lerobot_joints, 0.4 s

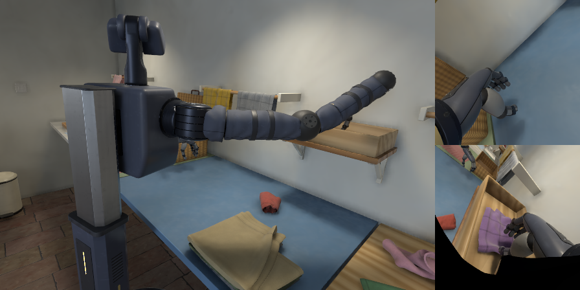R joints 85 57 -24 38 84 -107 -75, 555 -564 395, 20 7 -98, 53 83 17, 33, tips 15 23 125, 21 71 125, 4 71 125, -13 71 122, -27 73 109. L joints 60 55 -79 112 38 -45 45, 552 164 110, 15 -7 -99, -88 43 -17, 49, tips 15 -15 124, 21 -79 125, 4 -79 125, -12 -80 121, -28 -82 109. Torso joints 726. Base. Camera -486 -649 556, 82 50 -27, 53 -84 5
{"right_j1.pos": 85.2, "right_j2.pos": 56.7, "right_j3.pos": -24.3, "right_j4.pos": 37.5, "right_j5.pos": 83.5, "right_j6.pos": -107.4, "right_j7.pos": -75.5, "right_grip.pos": 34, "right_thumb_x.pos": 15.2, "right_thumb_y.pos": 22.9, "right_thumb_z.pos": 124.7, "right_index_x.pos": 21.1, "right_index_y.pos": 70.7, "right_index_z.pos": 125.4, "right_middle_x.pos": 4.0, "right_middle_y.pos": 70.6, "right_middle_z.pos": 125.0, "right_ring_x.pos": -12.7, "right_ring_y.pos": 71.0, "right_ring_z.pos": 121.5, "right_little_x.pos": -27.5, "right_little_y.pos": 72.9, "right_little_z.pos": 109.3, "left_j1.pos": 60.2, "left_j2.pos": 54.7, "left_j3.pos": -79.3, "left_j4.pos": 111.6, "left_j5.pos": 37.8, "left_j6.pos": -45.4, "left_j7.pos": 45.0, "left_grip.pos": 52, "left_thumb_x.pos": 15.0, "left_thumb_y.pos": -14.8, "left_thumb_z.pos": 124.3, "left_index_x.pos": 21.2, "left_index_y.pos": -79.2, "left_index_z.pos": 125.5, "left_middle_x.pos": 3.9, "left_middle_y.pos": -79.3, "left_middle_z.pos": 125.4, "left_ring_x.pos": -12.3, "left_ring_y.pos": -80.0, "left_ring_z.pos": 121.5, "left_little_x.pos": -27.8, "left_little_y.pos": -81.7, "left_little_z.pos": 109.3, "t1.pos": 726.4, "forward.pos": 0.0, "left.pos": 0.0, "turn_left.pos": 0.0}

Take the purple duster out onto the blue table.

{"right_j1.pos": 85.3, "right_j2.pos": 55.5, "right_j3.pos": -24.9, "right_j4.pos": 38.7, "right_j5.pos": 82.8, "right_j6.pos": -107.0, "right_j7.pos": -74.5, "right_grip.pos": 34, "right_thumb_x.pos": 15.0, "right_thumb_y.pos": 23.1, "right_thumb_z.pos": 124.7, "right_index_x.pos": 21.3, "right_index_y.pos": 71.3, "right_index_z.pos": 125.7, "right_middle_x.pos": 4.1, "right_middle_y.pos": 71.1, "right_middle_z.pos": 125.5, "right_ring_x.pos": -12.6, "right_ring_y.pos": 70.4, "right_ring_z.pos": 121.4, "right_little_x.pos": -27.1, "right_little_y.pos": 72.6, "right_little_z.pos": 108.9, "left_j1.pos": 60.2, "left_j2.pos": 54.7, "left_j3.pos": -79.3, "left_j4.pos": 111.5, "left_j5.pos": 37.8, "left_j6.pos": -45.2, "left_j7.pos": 44.9, "left_grip.pos": 52, "left_thumb_x.pos": 15.1, "left_thumb_y.pos": -14.4, "left_thumb_z.pos": 124.3, "left_index_x.pos": 21.3, "left_index_y.pos": -79.3, "left_index_z.pos": 125.5, "left_middle_x.pos": 3.9, "left_middle_y.pos": -78.7, "left_middle_z.pos": 125.4, "left_ring_x.pos": -12.3, "left_ring_y.pos": -79.8, "left_ring_z.pos": 121.4, "left_little_x.pos": -27.9, "left_little_y.pos": -81.8, "left_little_z.pos": 109.3, "t1.pos": 726.5, "forward.pos": 0.1, "left.pos": 0.0, "turn_left.pos": 0.0}
